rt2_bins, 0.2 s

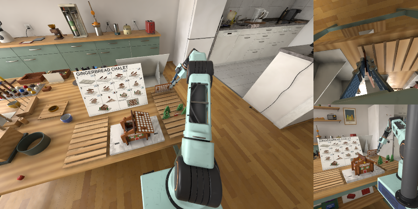R 683 -156 866, 13 44 -89, -98 -9 -19, 7. Base. Camera -1 118 1387, 68 -15 -72, -21 -98 0

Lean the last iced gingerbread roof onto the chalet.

0 128 128 140 128 128 128 254 128 128 128
